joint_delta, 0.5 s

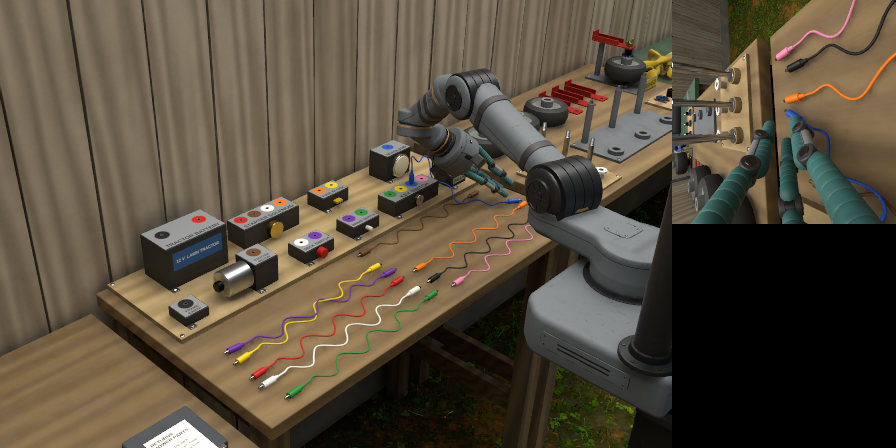R joints 6 11 67 66 -78 87 -42, 548 -349 43, -41 -67 -62, -57 72 -40, 21. Torso joints 722. Base. Camera -401 1159 937, 61 -61 -50, -70 -71 1

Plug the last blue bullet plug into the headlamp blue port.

R497512506547500453558500 B500500500
